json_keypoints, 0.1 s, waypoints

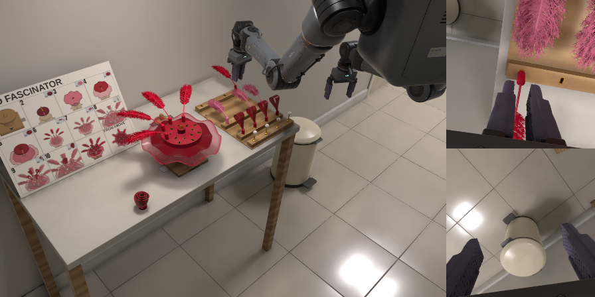R 509 -126 822, 0 0 -100, 0 100 0, 94. L 607 304 886, 6 4 -100, -51 86 0, 17. Base. Camera -804 737 1703, 75 -21 -63, -23 -97 5
{"right": {"points": [509.2, -126.1, 942.1, 509.2, -183.0, 822.0, 509.2, -69.0, 822.1]}, "left": {"points": [600.1, 300.1, 1006.0, 597.8, 320.5, 886.3, 616.8, 288.3, 886.3]}, "base": [0.0, 0.0, 0.000]}

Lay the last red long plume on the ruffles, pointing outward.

{"right": {"points": [509.2, -126.2, 941.7, 509.2, -183.1, 821.7, 509.2, -69.1, 821.8]}, "left": {"points": [598.8, 299.9, 985.8, 597.8, 320.5, 866.2, 617.0, 288.4, 866.3]}, "base": [0.3, 0.1, 0.000]}
